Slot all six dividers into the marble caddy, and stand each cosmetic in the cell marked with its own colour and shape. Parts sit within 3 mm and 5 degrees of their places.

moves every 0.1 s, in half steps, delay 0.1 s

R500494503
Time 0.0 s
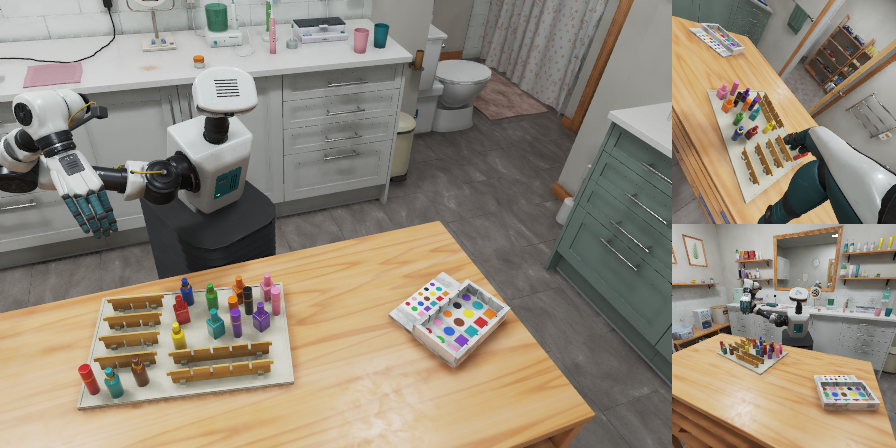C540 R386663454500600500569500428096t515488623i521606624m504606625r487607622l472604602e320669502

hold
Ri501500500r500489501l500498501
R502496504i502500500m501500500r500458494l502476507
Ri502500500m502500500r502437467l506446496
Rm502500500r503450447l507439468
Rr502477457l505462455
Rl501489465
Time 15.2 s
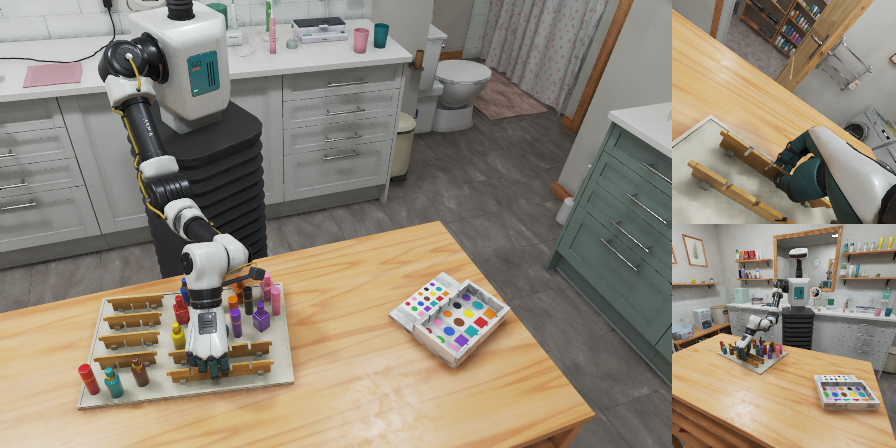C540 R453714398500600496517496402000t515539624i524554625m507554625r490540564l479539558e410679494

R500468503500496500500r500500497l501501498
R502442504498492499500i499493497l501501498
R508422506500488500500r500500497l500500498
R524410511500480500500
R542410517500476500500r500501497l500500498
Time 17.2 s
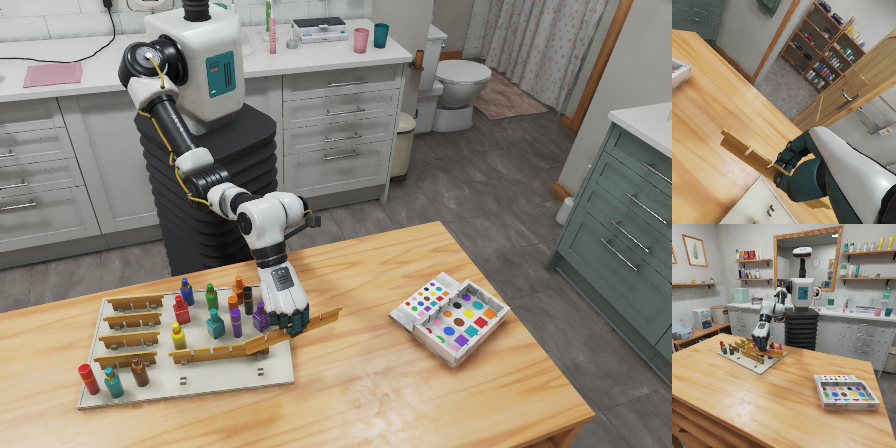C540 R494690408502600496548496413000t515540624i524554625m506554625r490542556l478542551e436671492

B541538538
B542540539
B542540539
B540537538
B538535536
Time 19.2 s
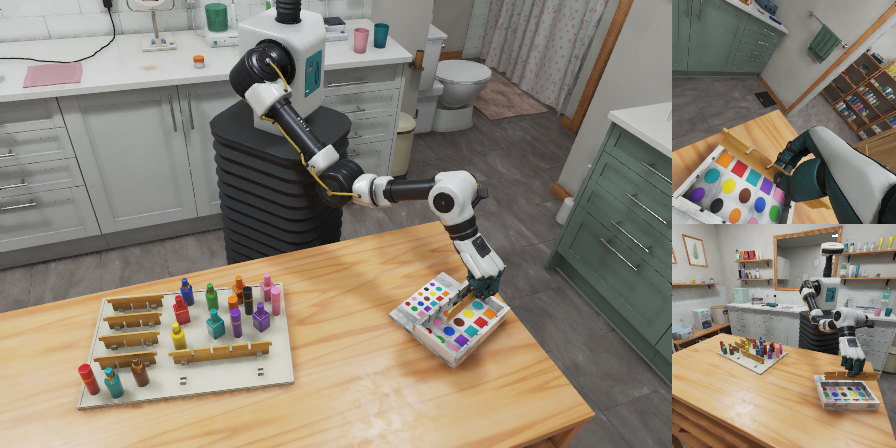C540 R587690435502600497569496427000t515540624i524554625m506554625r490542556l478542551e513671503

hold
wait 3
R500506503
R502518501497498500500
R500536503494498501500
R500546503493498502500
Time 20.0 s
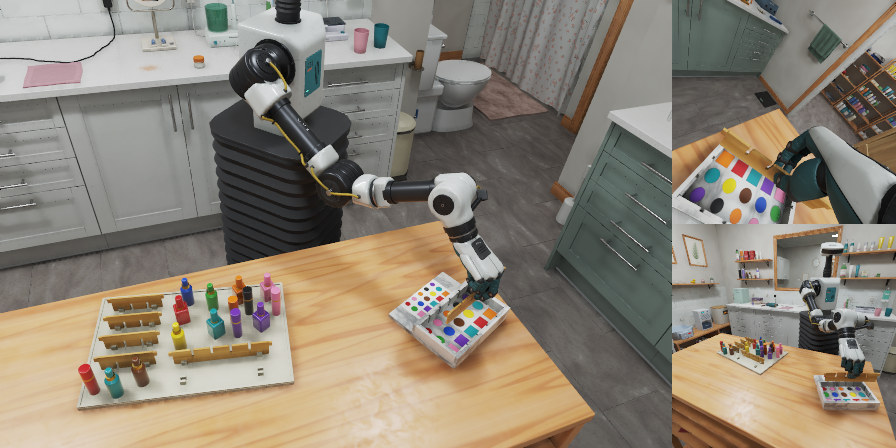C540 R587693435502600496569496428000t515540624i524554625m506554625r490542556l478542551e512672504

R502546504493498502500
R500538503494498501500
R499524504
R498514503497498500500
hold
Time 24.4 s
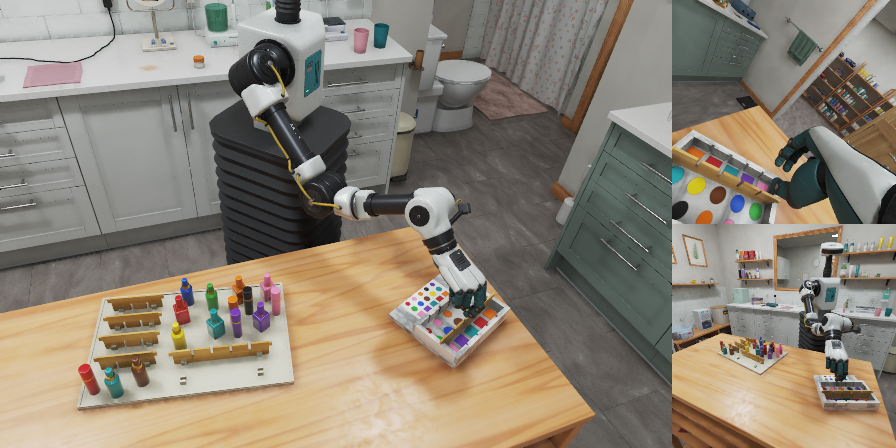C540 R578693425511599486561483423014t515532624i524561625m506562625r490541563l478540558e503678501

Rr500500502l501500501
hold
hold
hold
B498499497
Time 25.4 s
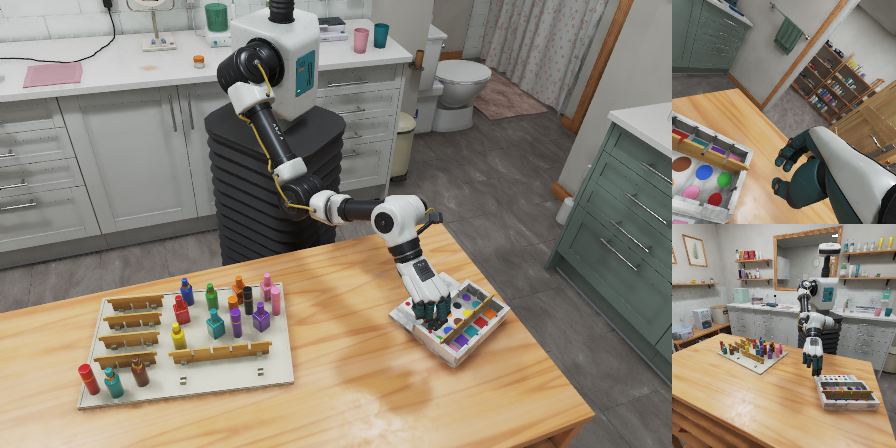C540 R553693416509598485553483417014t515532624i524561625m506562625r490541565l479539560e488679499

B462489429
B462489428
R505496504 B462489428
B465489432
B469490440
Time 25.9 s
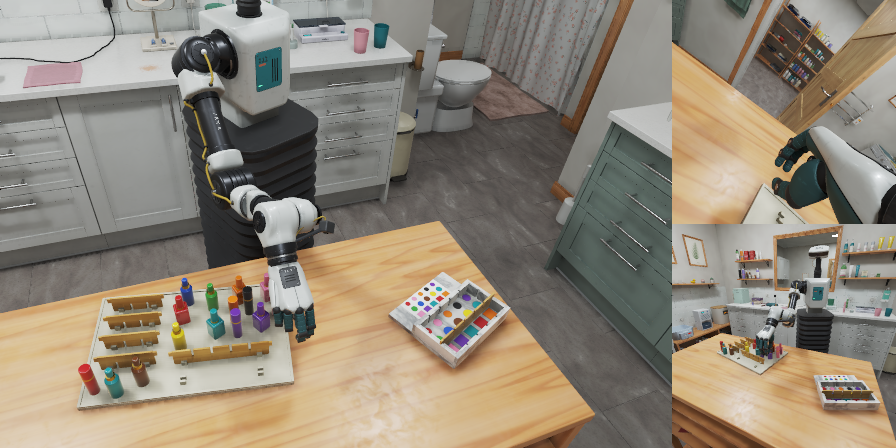C540 R487693408505598483529483406014t515532624i524561625m506562625r490541565l479539560e447679504

B474492450
B481494463
B488496477
hold
hold
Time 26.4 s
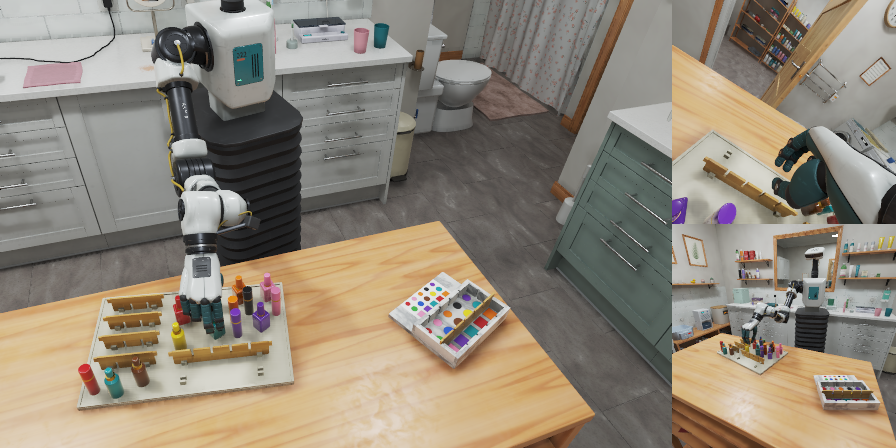C540 R450693411503598482515482403014t515532624i524561625m506562625r490541565l479539560e422679513

hold
hold
hold
hold
hold
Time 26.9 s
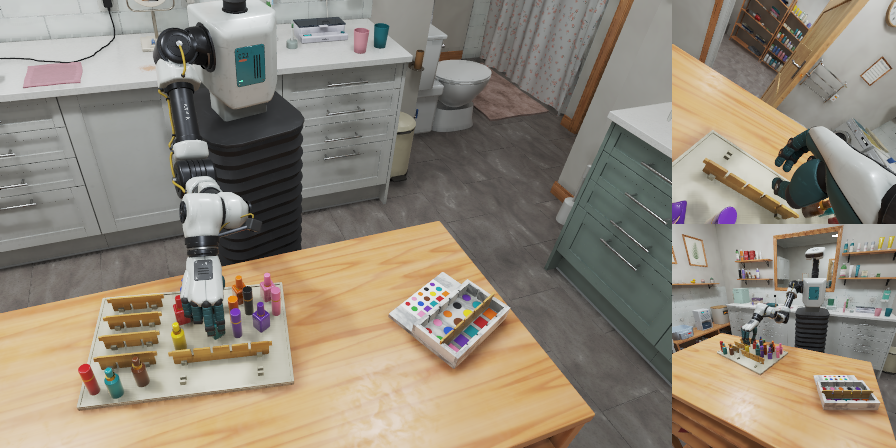C540 R451693410503598483516482403014t515532624i524561625m506562625r490541565l479539560e421679513

hold
hold
hold
hold
hold
hold
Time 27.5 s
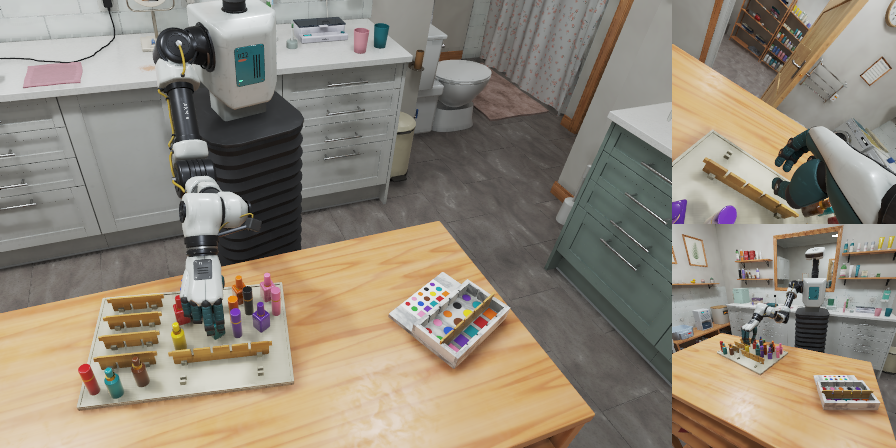C540 R451693410503598483516483403014t515532624i524561625m506562625r490541565l479539560e422679513

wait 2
R500512503
R502530504
R501556506
R501570506
R501570506
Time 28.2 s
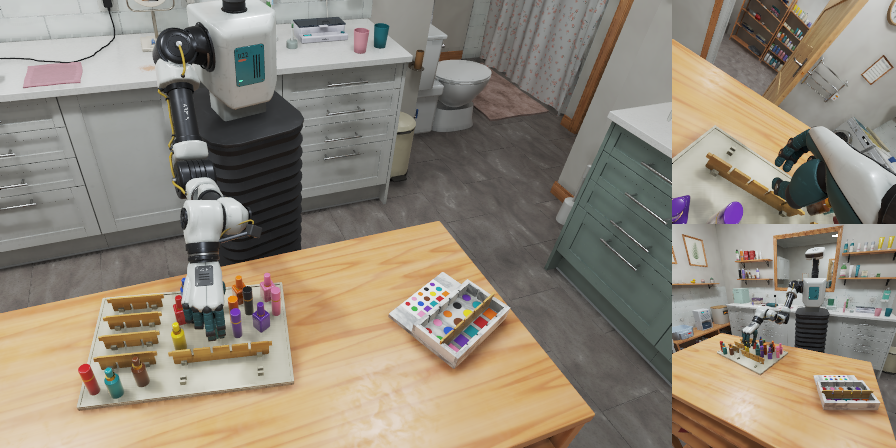C540 R451702410503598483516483403014t515532624i524561625m506562625r490541565l479539560e421682515

R502556504
R500538503
R500524503
hold
hold
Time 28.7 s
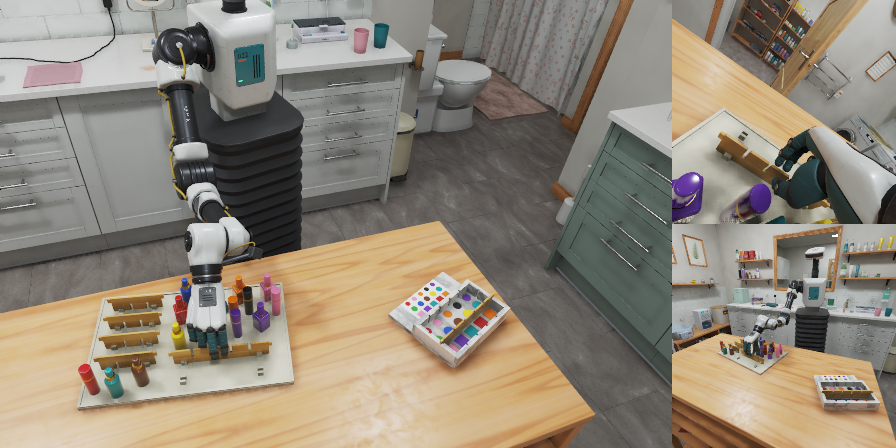C540 R451713410503598483516483403014t515532624i524561625m506562625r490541565l479539560e420683517

hold
hold
Rt500504500i500496500m500495500
hold
Rt500504500i500496500m500495500
Rt500504500i500496500m500494500
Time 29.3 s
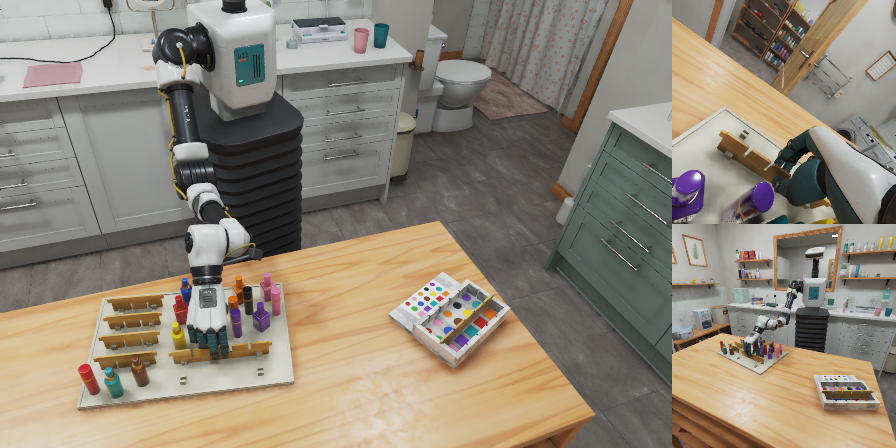C540 R451714410503598483516483403007t515536624i524558625m506557626r490541565l479539560e420684517

Rt500504500i500496500m500495500
Rt500504500i500495500m500495499
Rt500501500m500498499
Rt501506498i499498499m500496498l500500499
R500498503t501513496i499496498m500494497r500500497l500500497
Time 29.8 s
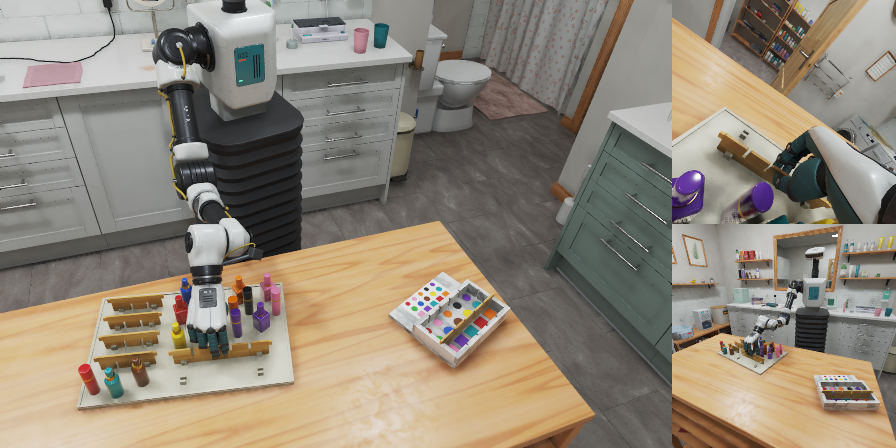C540 R451714410503598483516482403001t515537625i524553626m506553626r490541565l479539560e420683517

Rt502517493i498495497m499492496
R500494503500498500500r500500497
R500480503i498493497m499490495r500500497l501501498
R502460501502496501500t502515495l501501498
R506428502504494501500r500500497l501501498
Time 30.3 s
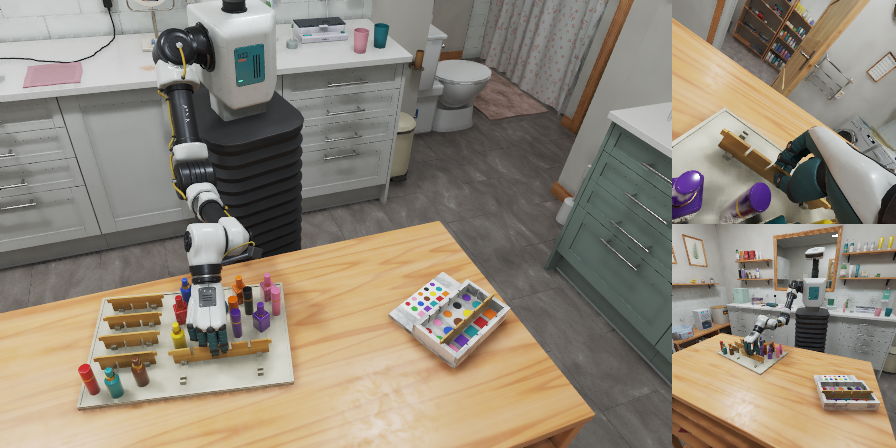C540 R451712410503599483517483403000t515539624i523554625m506553626r490541561l479540556e420683517

R514402505506490502500m499491496r500501497l500500498
R530398510506490502500
R545416513504492501500t501516494m499492496r500501497l500500498
R546448515
R539472512502498501500
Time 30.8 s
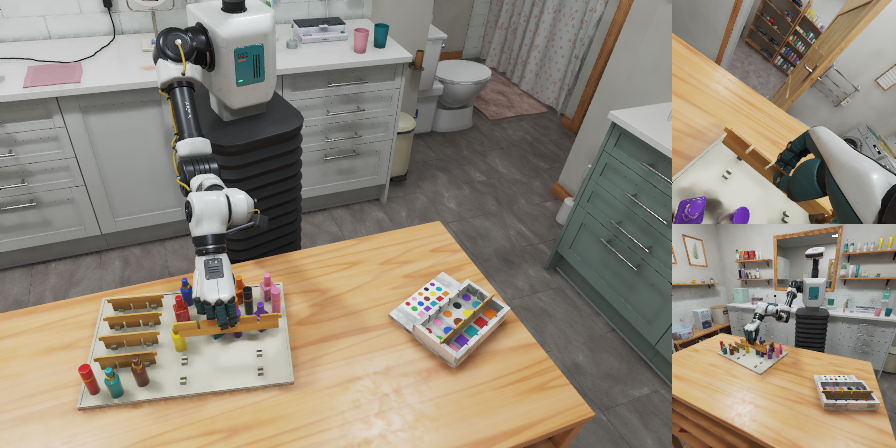C540 R458691412503599487524487404000t516539624i523554625m506552626r490541557l478540553e425677512

R521492508r500501499l500501499
hold
hold
hold
hold
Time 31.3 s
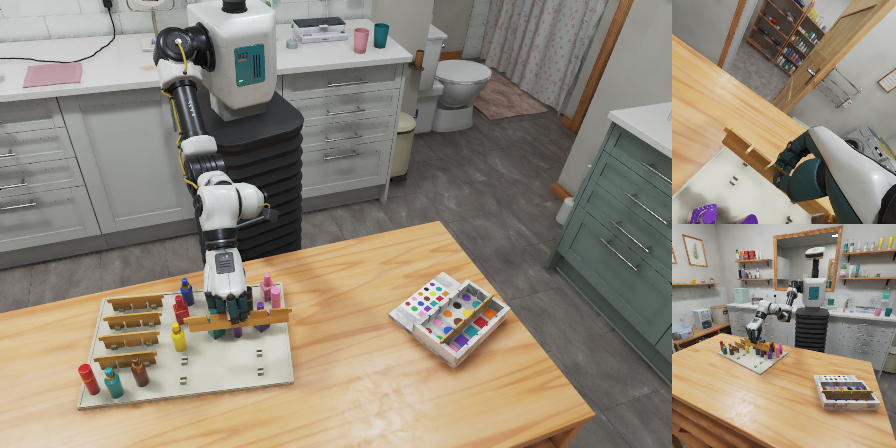C540 R461690413503599488524488404000t516539624i523554625m506552626r490542556l478542552e429675512

B501501503
B505504514
B511508529
B516512543
B521515554
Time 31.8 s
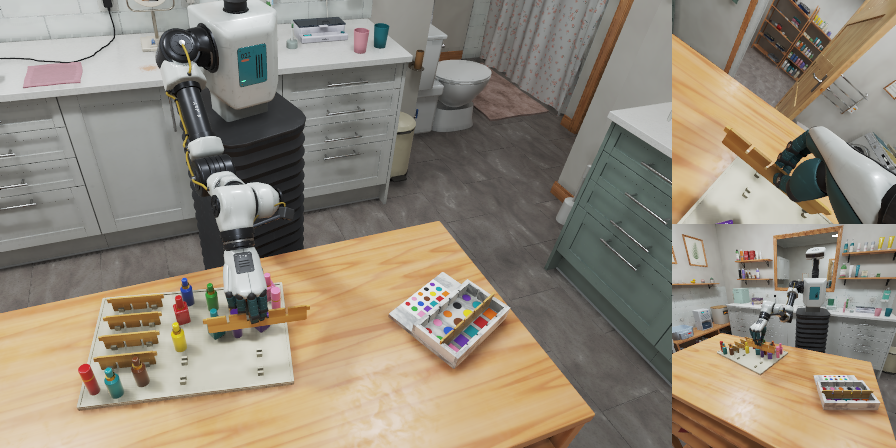C540 R475690414504599488530488405000t516539624i523554625m506552626r490542556l478542552e435675510

B524518563
B526521570
B526522573
R498492506 B526521572
Rt500516494i499493498r500501499l500500499 B525519568
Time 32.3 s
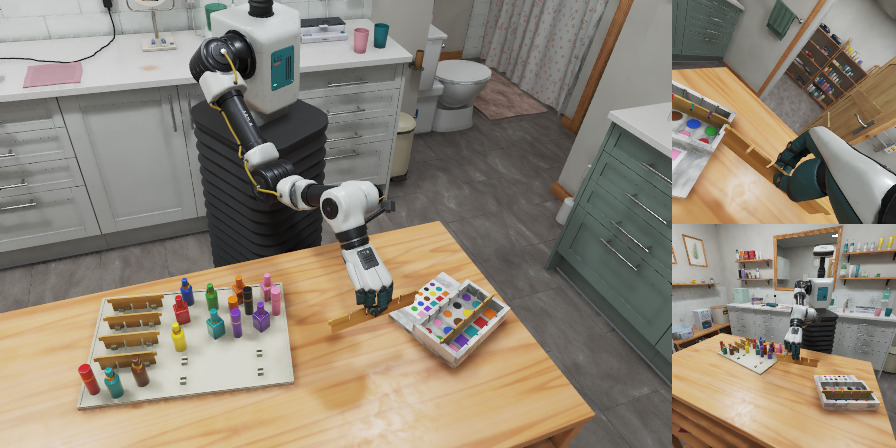C540 R537690423506599490552488416000t516539624i523554625m506552626r490542556l478542552e472675508

B522517560
B519515550
B514511537
B508506522
hold
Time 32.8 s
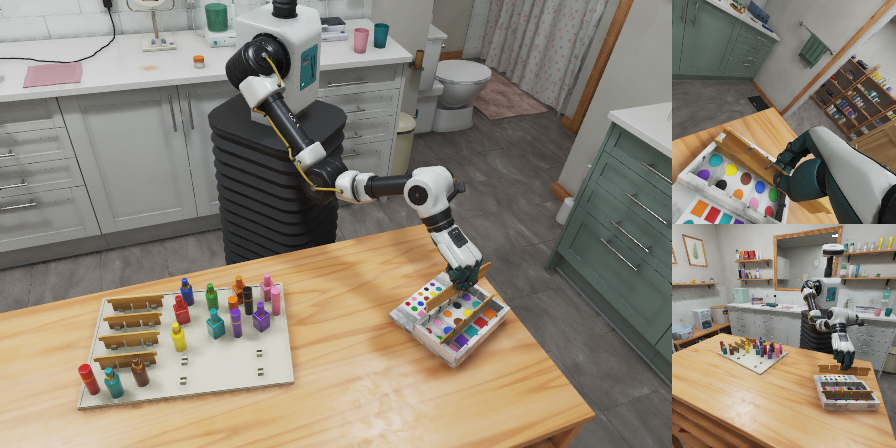C540 R580690441508599491567488427000t515539624i523554626m506552626r490543555l478542551e503675512

hold
R496496502501500498500
hold
hold
hold
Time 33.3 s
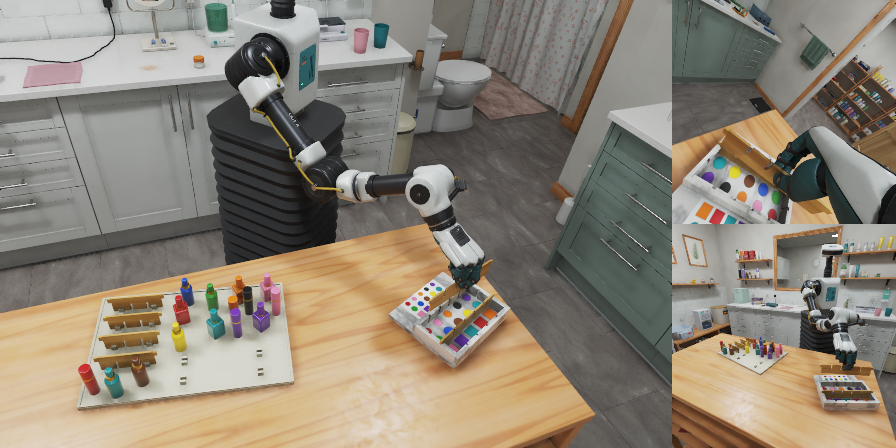C540 R580690441508599491568488427000t515539624i523554626m506552626r490543555l478542551e505675512

R500496503
hold
hold
hold
hold
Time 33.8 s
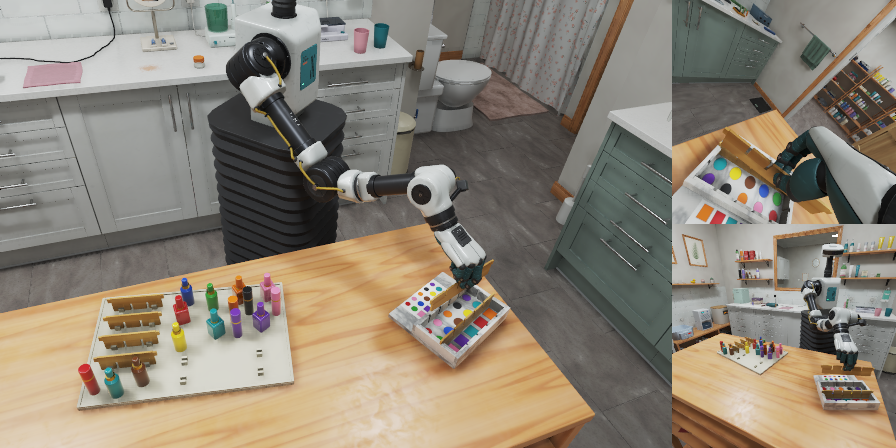C540 R580690441508599491568488427000t515539624i523554626m506552626r490543555l478542551e505675512

hold
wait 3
R500504503499498502500
R503516502499494502500
R504534501498492503500
R503546500498492503500
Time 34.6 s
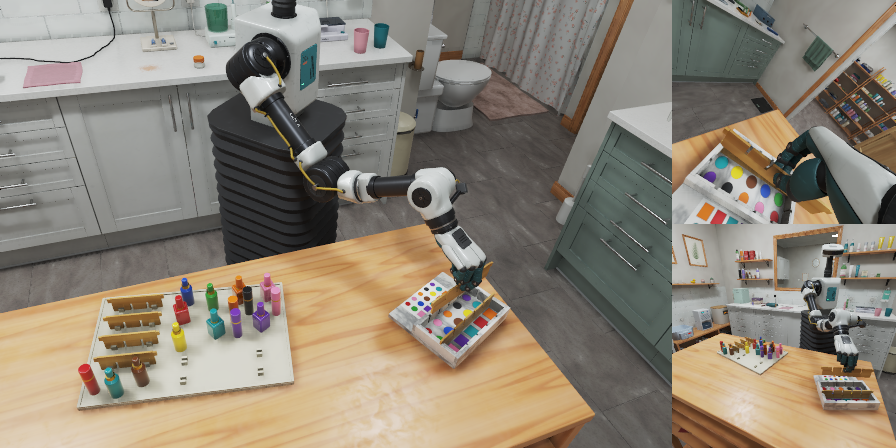C540 R581693441508599491570488429000t515539624i523554626m506552626r490543555l478542551e505675512

R500546503498492503500
R500536503499492502500
R500522503
R498514503499498502500
R499506504
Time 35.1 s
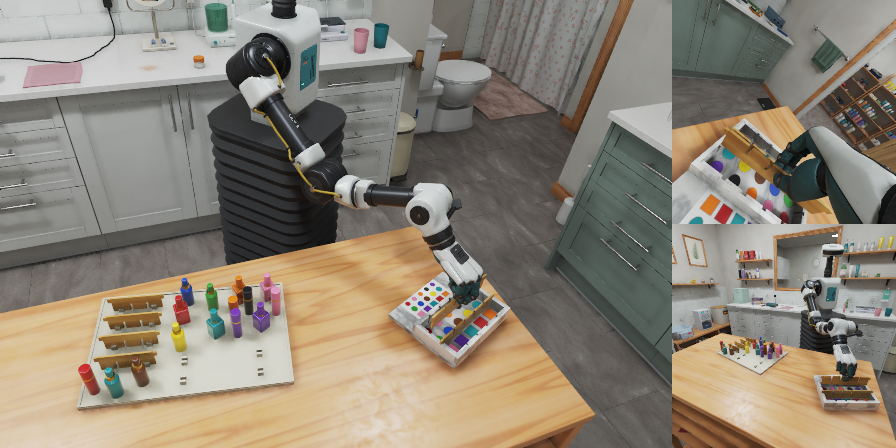C540 R581703441506599490574489433000t515539624i523554626m506552626r490543555l478542551e503677513

hold
hold
R499494502
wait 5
R498502503
R498508503
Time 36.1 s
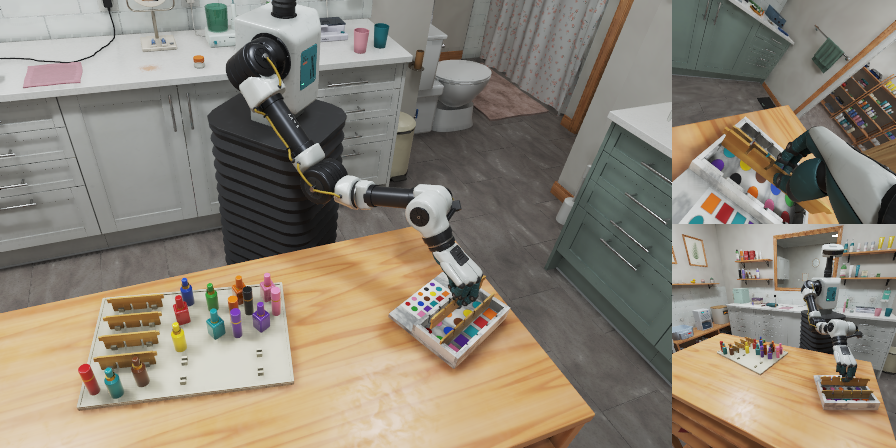C540 R581704441505599490574489433000t515539624i523554626m506552626r490543555l478542551e503677513

R499508504501500498500t499516494i499493497m499493497
R502504504
R500504503502500497500
R499508502504500495500
R496514502504500495500
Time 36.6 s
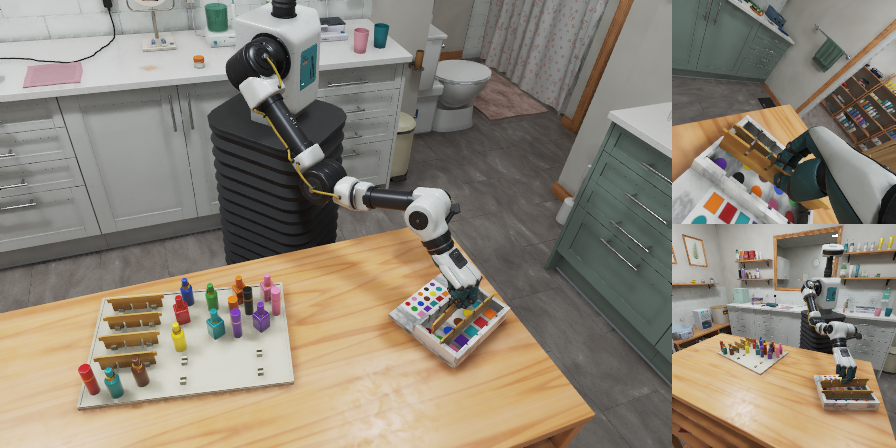C540 R582706441507599491574489433000t515539624i524553625m506553626r490543555l478542551e502678513

R494524501502500497500
R494532501
R496538502
R498528503
R499514502t502515494m500491495
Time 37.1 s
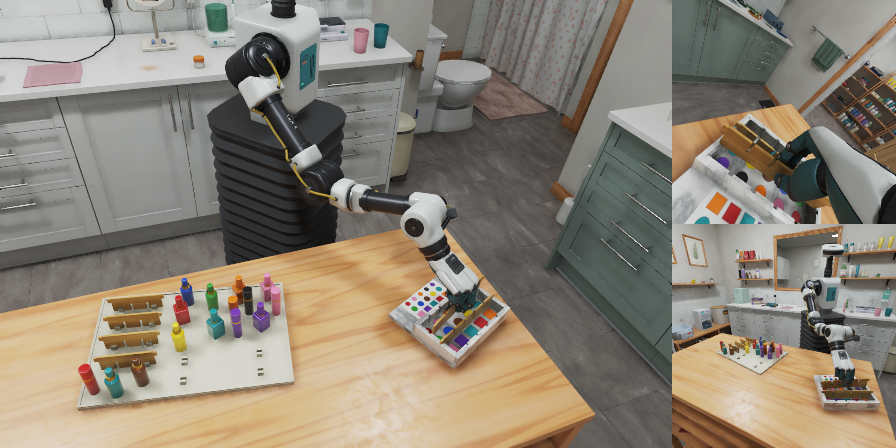C540 R581710441510599493573488433000t514540624i524554625m506553627r490543555l478542551e501679513

hold
hold
hold
hold
Rt502514495m498490495
hold
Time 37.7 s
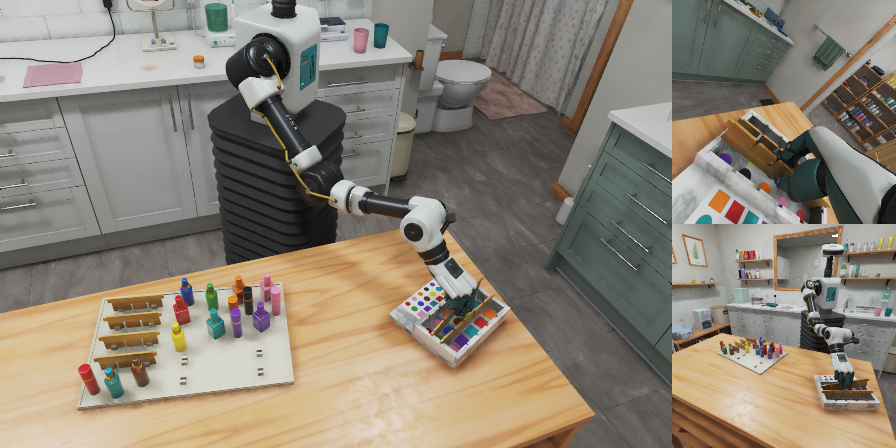C540 R582712441510599493573488433000t514540624i524554625m507554626r490543555l478542551e500679513

hold
R498488503
R498476503
R499462502500500500500
R499456502
R500464503
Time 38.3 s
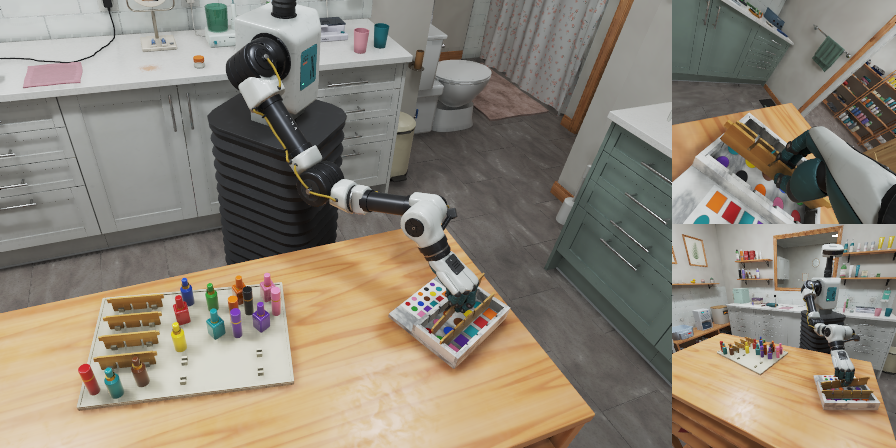C540 R581708441509599493573489433000t514540624i524554625m506553626r490543555l478542551e501679513

R499476504
hold
hold
R499496502t503514495
hold
hold
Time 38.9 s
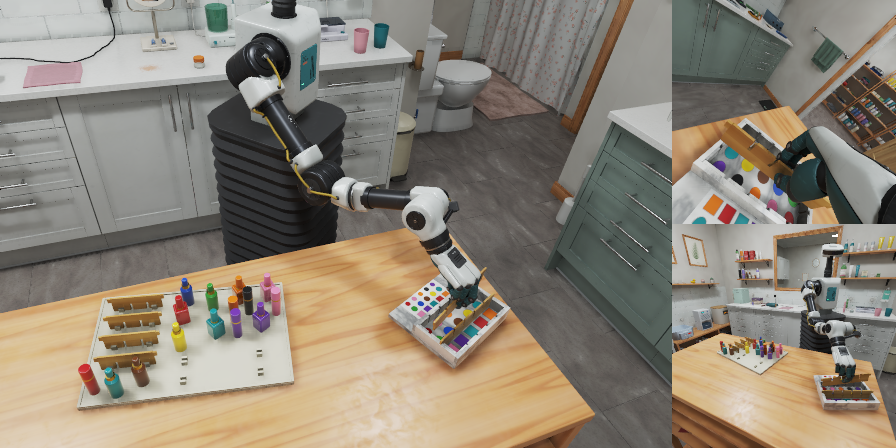C540 R581704441509599493573489433000t514540624i524554625m506553626r490543555l478542551e501678512

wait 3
R499498504497500500500
R499500504495502504500
R499502504490504507500
R499504504487506508500t504514495i498492497m499490494
R499504504485504506500
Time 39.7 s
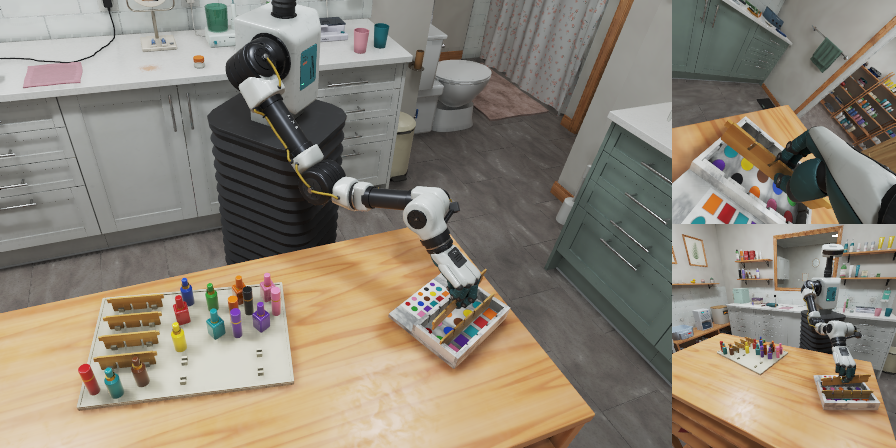C540 R581705441506599488573488432000t515540624i524554625m506553626r490543555l478542551e502679515

R499502504488504506500
R498500503491504506500
R498500503
R498500503497500500500
hold
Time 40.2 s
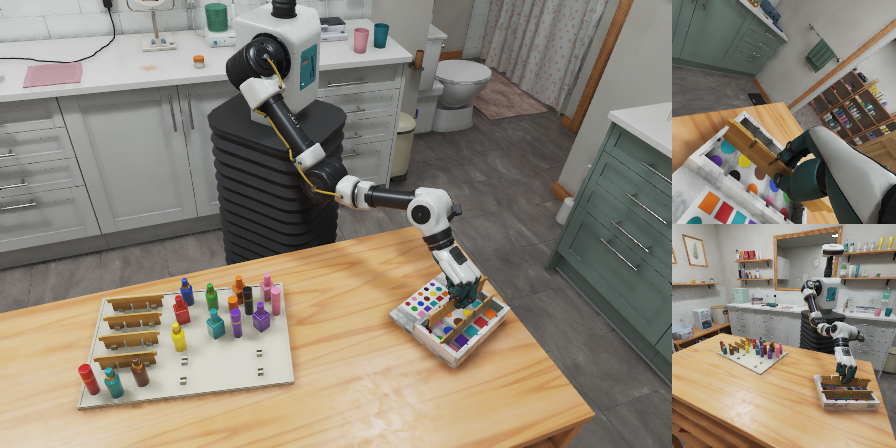C540 R581706441501598481571485431000t515539624i524554625m506553626r490543555l478542551e503679517

hold
R500494503
hold
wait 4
R499496502506494502500
R498496499510490503500
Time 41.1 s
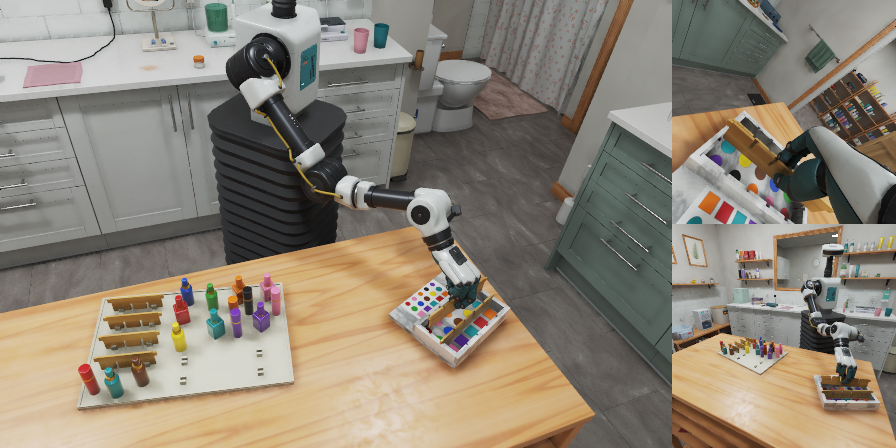C540 R581707441502598481572485432000t515539624i524554625m506553626r490543555l478542551e503680517

R498494499508492503500
R497496500503498502500
hold
hold
hold
hold
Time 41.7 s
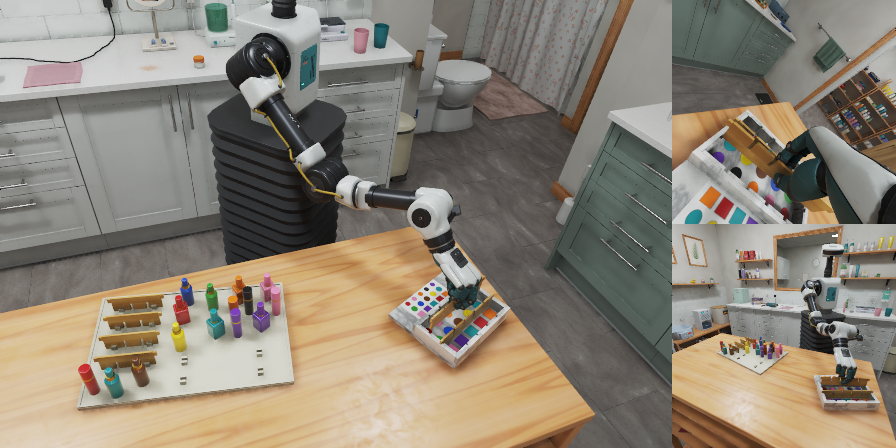C540 R581706441500599485574490434000t515539624i524554625m506553626r490543555l478542551e504678515

R500496503
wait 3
R499502502
R500508503
R499510504501500498500
R501506506502500497500t504514495i497491496m499491496
R500504503502500497500
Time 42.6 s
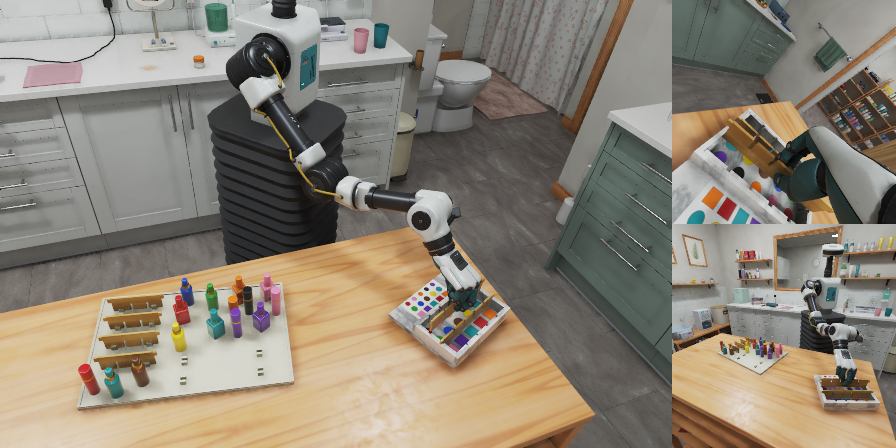C540 R581709441501599486574490434000t515539624i524554625m506553626r490543555l478542551e504678515

R499506502502500497500
R497512500504500495500
R496518502504500495500
R498520503
R499520504
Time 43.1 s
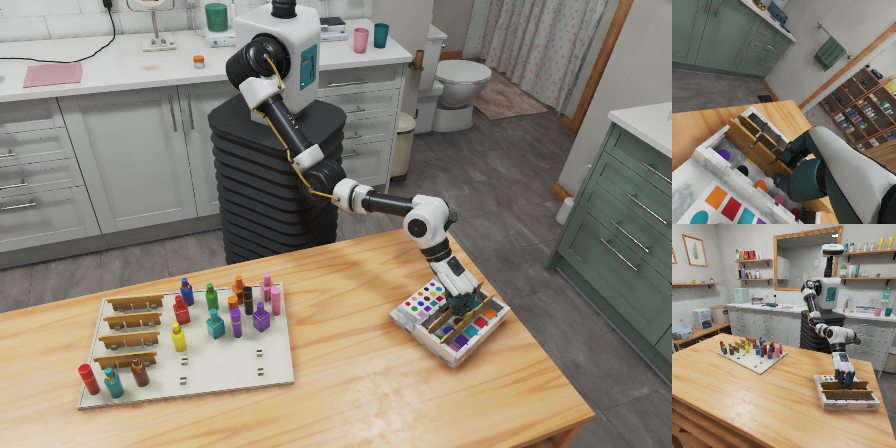C540 R581713441504599489574489434000t515539624i523554625m506552626r490543555l478542551e502679514

R500514503
R499506502
hold
hold
hold
hold
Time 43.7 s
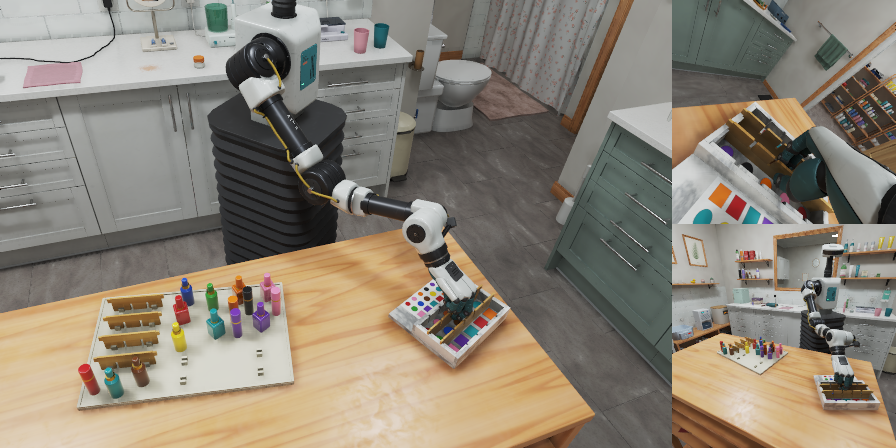C540 R581716440504599489574489434000t515539624i523554625m506552626r490543555l478542551e502679515

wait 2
R499498504t502507498i499496499m500496498
Rt499500500i500499500m500499500
R500498503t500498500i500502500m500502500
R500496503t500496500i500504500m500504500
R500486503502500501500t501494500i500507500m500510499r500499502l500499501
R499470502503502500500t500494500m500511499r500498506l501498505
R496446499506502499500t500497500i501503500m500510500r500499504l501499504
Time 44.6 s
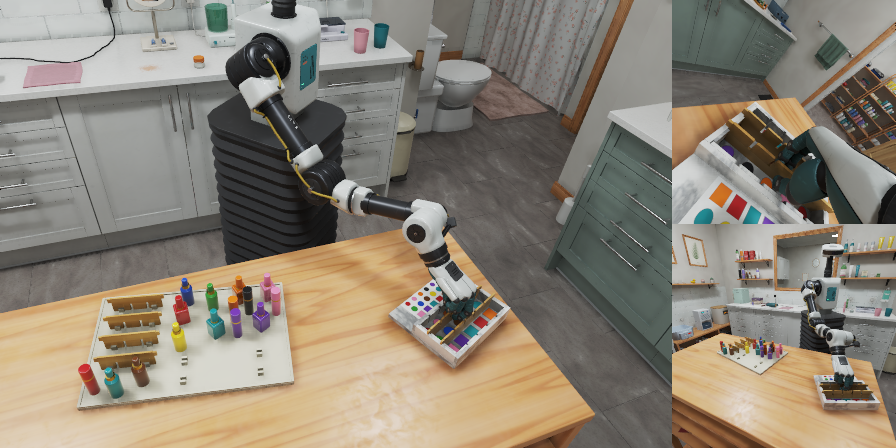C540 R581715441504599490574490434009t515533624i523560625m506557625r490542557l478541551e502679514

R488428499507504500500m500508500r500497504l501498504
R471418496509504502500t500501500m500501500r500499505l500499504
R449420495509504502500m500497500
R426434492506504502500r500501503l500501503
R413456493504502501500r500500502l501500502
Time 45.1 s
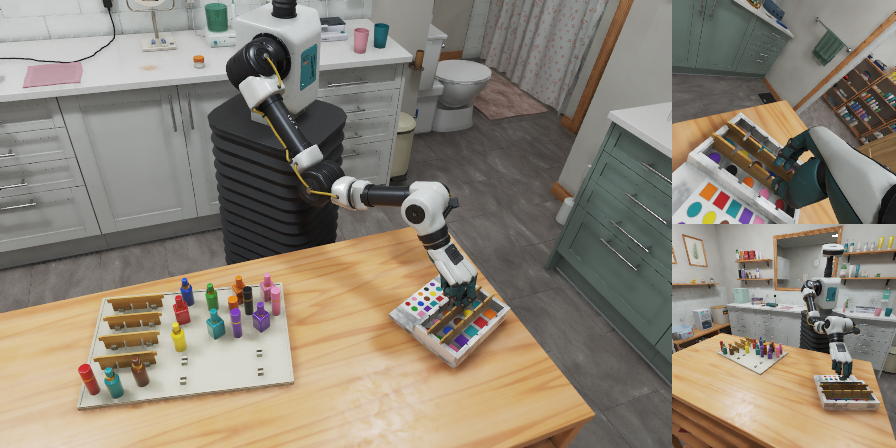C540 R576699440504600495572494431016t515532624i524561625m506564625r490540564l478539558e500677510

R418476493
R429486495502500501500
R450494497
R468496499
hold
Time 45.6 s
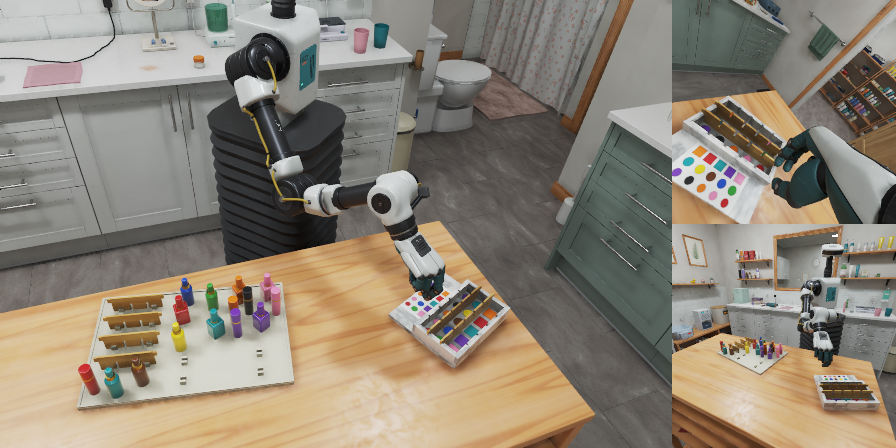C540 R556693438503600497571496430014t515532624i524561625m506562625r490540566l479539560e484682503

R496496502
hold
hold
R498496503
B496499493
B490497481
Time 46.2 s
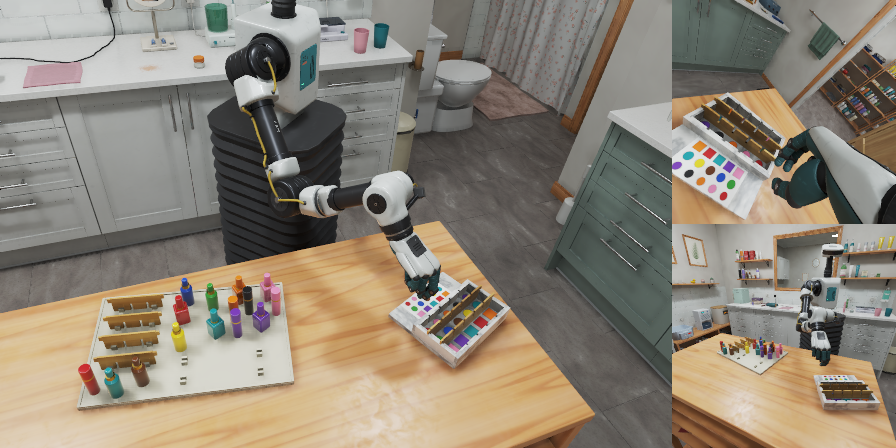C540 R555693437503600497571496430014t515532624i524561625m506562625r490540566l479539560e483682503

B483496468
B476494456
B470493445
B466492435
B463492429
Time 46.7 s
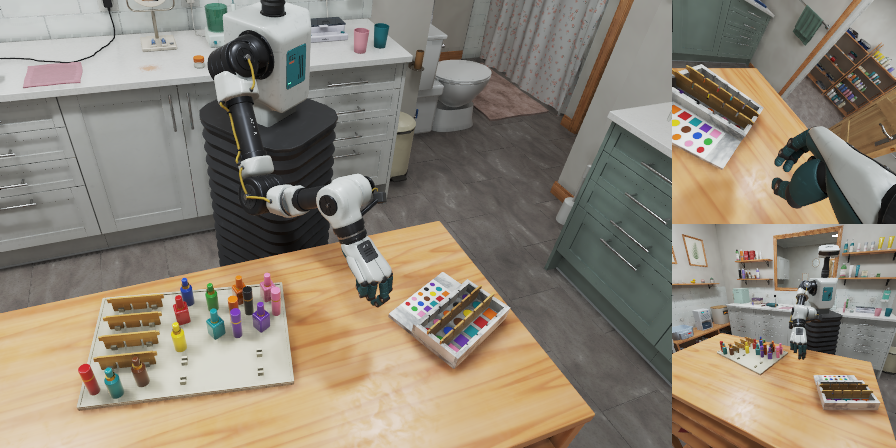C540 R524693431502600497562496421014t515532624i524561625m506562625r490540566l479539560e460682505

B460492425
B459491423
B460491425
B462492429
B464493434
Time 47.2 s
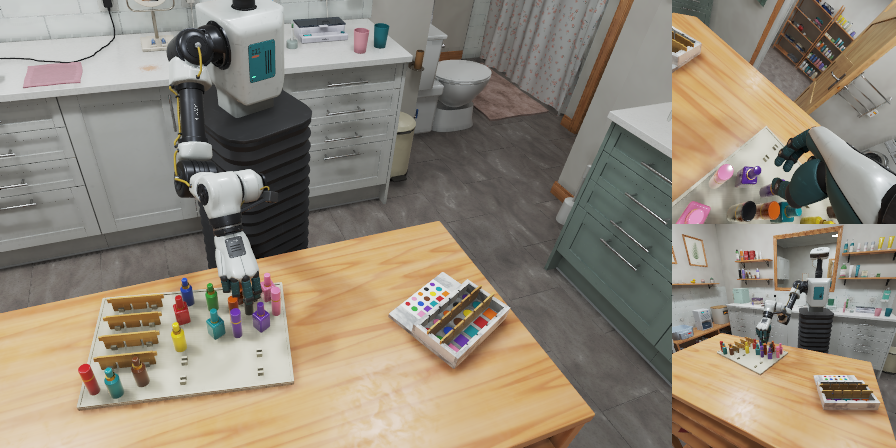C540 R458693431502600496538496408014t515532624i524561625m506562625r490540566l479539560e417682519

B470493442
B475494452
B481496464
B488497478
B496499491
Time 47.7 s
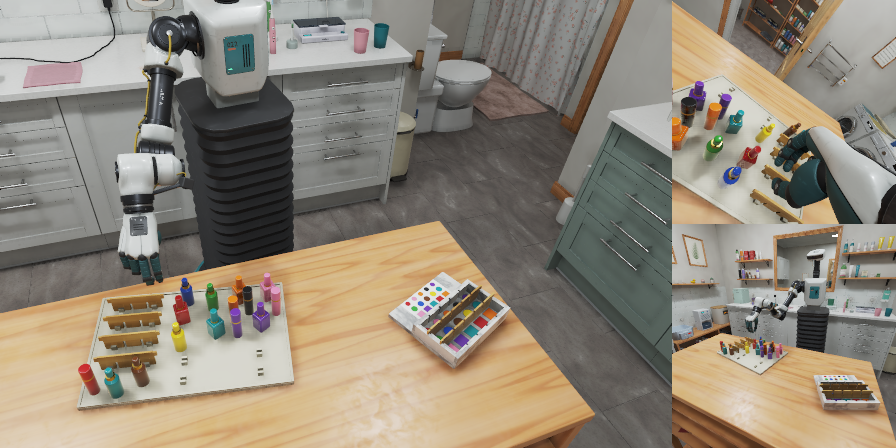C540 R411693443501600496519496402014t515532624i524561625m506562625r490540566l479539560e389682537

hold
hold
hold
R498496503
hold
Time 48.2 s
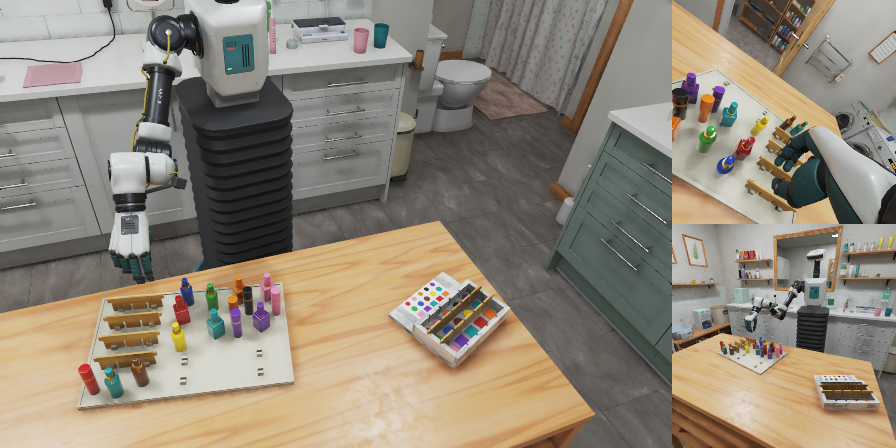C540 R408693443501600496517496402014t515532624i524561625m506562625r490540566l479539560e387682538

hold
hold
hold
hold
R500496503
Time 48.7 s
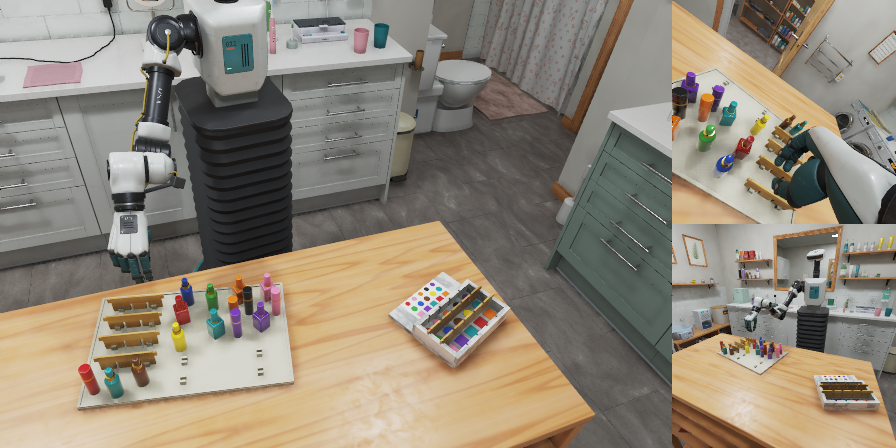C540 R407693443501600496517496402014t515532624i524561625m506562625r490540566l479539560e387682538

hold
hold
hold
R501510506
R502528507
R504552508
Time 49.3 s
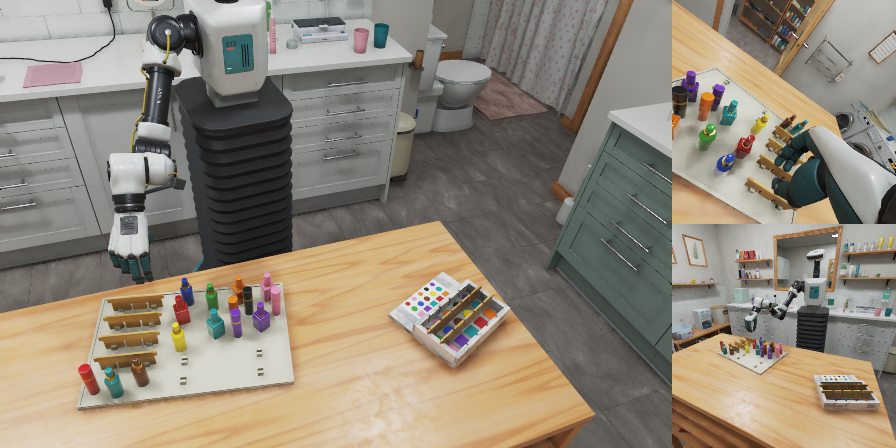C540 R407695443501600496517496402014t515532624i524561625m506562625r490540566l479539560e387683538

R502566507
R501568506
R500554503
R500536503
R500522503
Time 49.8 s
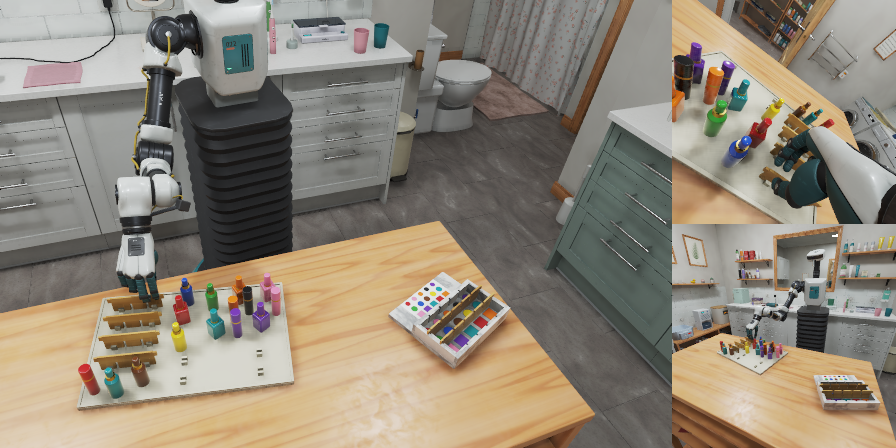C540 R408711444501600496517496402014t515532624i524561625m506562625r490540566l479539560e387687544

hold
hold
R500496503
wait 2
Rt500505500i500495500m500496500
hold
Rt500505500i500494500m500496500
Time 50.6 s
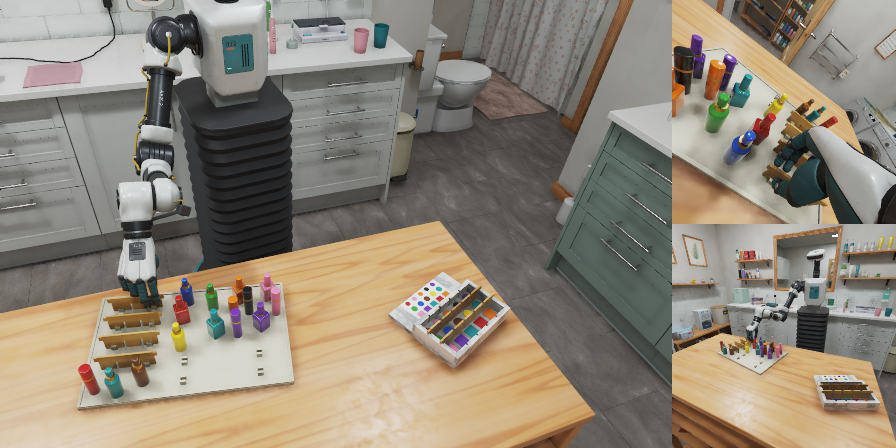C540 R407713444501600496517496402010t515534624i524559626m506560625r490540566l479539560e386688545

Rt500505500i500494500m500496500
Rt500504500i500494500m500496500
Rt500501500i499498499m500495500
Rt500500499i499499499m500495500
Rt500506498i499495498m500499499
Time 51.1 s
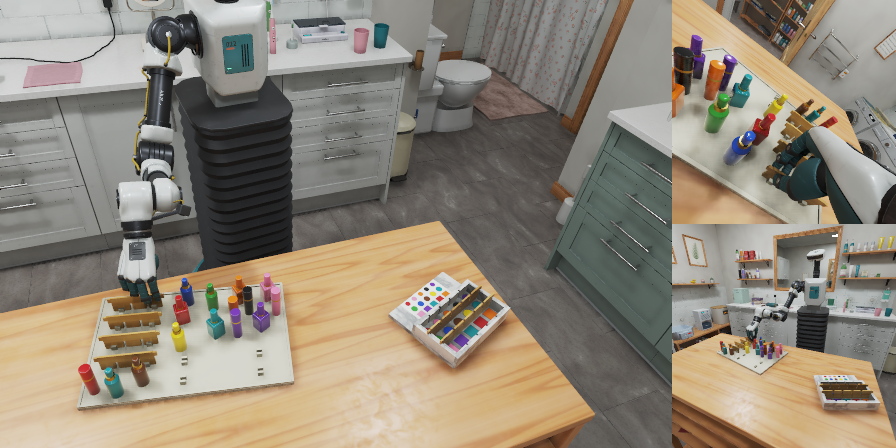C540 R407713444501600496517496402002t515537625i524554626m506554625r490540566l479539560e386688545

Rt501513496i499493498m500499498r500500498l500501498
Rt502519494i498491498m500496497r500500497l501500497
R502488504t502519494i497490497m499494497l501500497
R502472504500498500500t501517494i497489496r500500497l501500497
R502446501500492500500r500500497
